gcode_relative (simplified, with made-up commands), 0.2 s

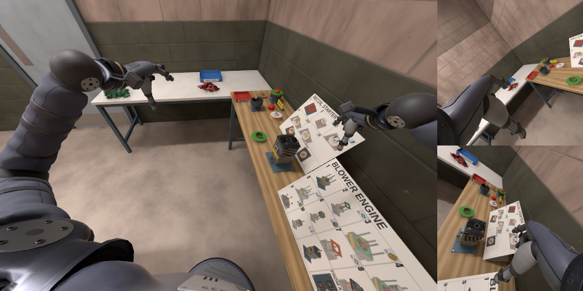R 615 -278 1205, 13 -1 -99, 99 -3 13, 72, tips 15 -12 123, 15 105 124, 7 44 74, -10 40 66, -21 39 60. L 519 331 1325, 47 -5 -88, -88 8 -47, 96, tips 15 13 123, 24 -106 124, 6 -106 126, -10 -40 66, -22 -39 60. Base. Camera 127 25 1553, 66 19 -72, 27 -96 0

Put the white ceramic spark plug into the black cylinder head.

T1 G91 G1 X-0.5 Y-0.9 Z-0.4 A0.0 B0.0 C0.0 S71.6
T2 G91 G1 X0.0 Y-0.7 Z0.3
M100 (base) 0.0 0.0 -4.7
